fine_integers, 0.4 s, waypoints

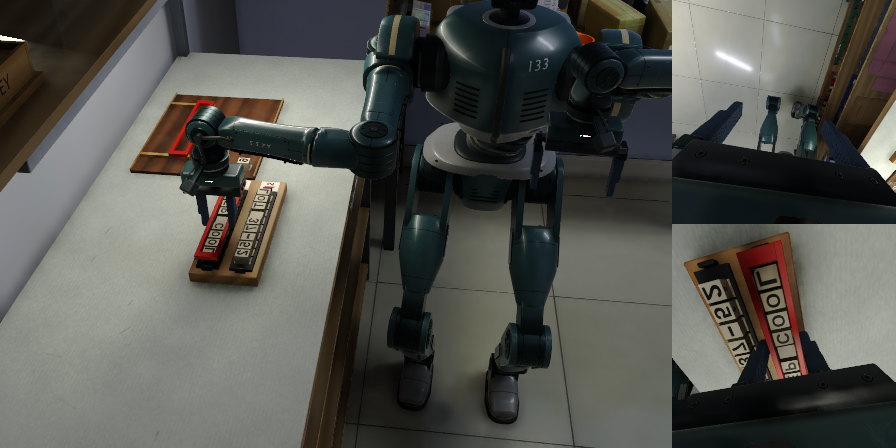R 364 -516 883, 1 0 -100, 7 -100 0, 43. L 398 121 1069, 0 0 -100, 0 -100 0, 110. Base. Camera 1467 -58 1790, -77 -16 -62, -19 98 -1
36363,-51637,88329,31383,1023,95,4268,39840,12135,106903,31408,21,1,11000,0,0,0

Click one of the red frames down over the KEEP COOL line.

36362,-51637,87429,31388,1021,105,2959,39837,12135,106903,31408,20,2,11000,22,-4,-2
